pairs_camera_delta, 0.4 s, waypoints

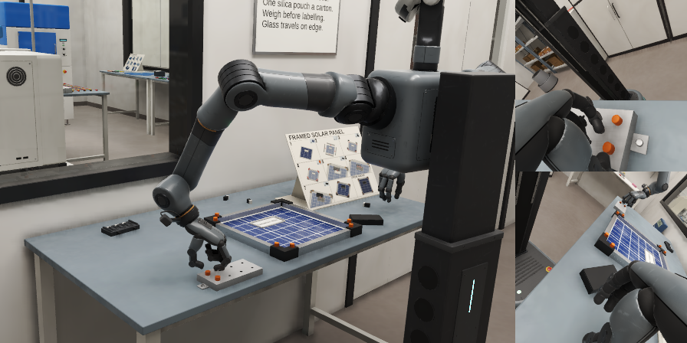R 487 90 1970, -4 97 24, -77 13 -62, 39, tips 17 19 124, 26 75 125, 6 74 125, -13 40 66. L -125 252 1402, -4 97 24, -100 -5 1, 13, tips 17 -25 107, 26 -66 109, 6 -43 75, -13 -40 66. Base. Camera 620, 4 -97 -24

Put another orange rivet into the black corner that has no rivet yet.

R: position x=+0 y=+0 z=+0 grip=+1 thumb thumb_x=+0 thumb_y=+0 thumb_z=+0 index index_x=+0 index_y=+0 index_z=+0 middle middle_x=+0 middle_y=+0 middle_z=+0 ring ring_x=+0 ring_y=+0 ring_z=+0 | L: position x=-1 y=+13 z=+4 grip=-7 thumb thumb_x=+0 thumb_y=-4 thumb_z=+0 index index_x=+0 index_y=+8 index_z=+0 middle middle_x=+0 middle_y=+0 middle_z=+0 ring ring_x=+0 ring_y=+0 ring_z=-1
